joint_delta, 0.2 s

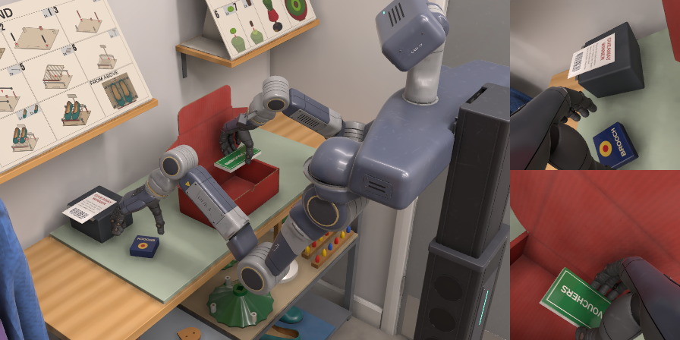R joints 12 56 -50 96 21 -102 43, 541 -52 145, 0 0 -100, 100 2 0, 53, tips 15 11 124, 21 79 125, 4 79 125, -13 79 122, -27 75 109. L joints 3 37 -1 90 -15 -92 20, 583 270 78, 0 0 -100, -88 -47 0, 82, tips 15 2 125, 21 -95 125, 4 -96 125, -12 -96 122, -28 -97 106. Torso joints 545. Base. Camera -407 1090 1033, 52 -67 -53, -79 -61 0

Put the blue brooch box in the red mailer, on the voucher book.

R444516501469484497537485t500516498i500491499m500495499r500498500l500500500 L500498502502502501502499t500499500m500500500r500500500l500500500 B500500500
